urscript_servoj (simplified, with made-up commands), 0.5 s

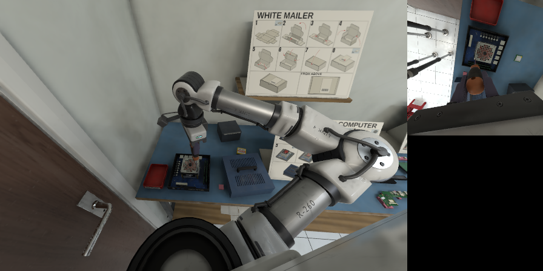R joints 82 103 -67 130 -66 98 -44, 562 -81 245, 0 -1 -100, 99 11 0, 31. Torso joints 678. Base. Head -16 45. Camera 248 -23 622, 68 -20 -71, -28 -96 0
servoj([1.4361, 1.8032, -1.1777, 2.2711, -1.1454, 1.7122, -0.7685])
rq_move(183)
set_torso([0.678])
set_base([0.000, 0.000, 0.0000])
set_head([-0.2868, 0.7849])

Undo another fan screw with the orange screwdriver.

servoj([1.4350, 1.7827, -1.1724, 2.2766, -1.1504, 1.7283, -1.9450])
rq_move(205)
set_head([-0.2855, 0.7848])
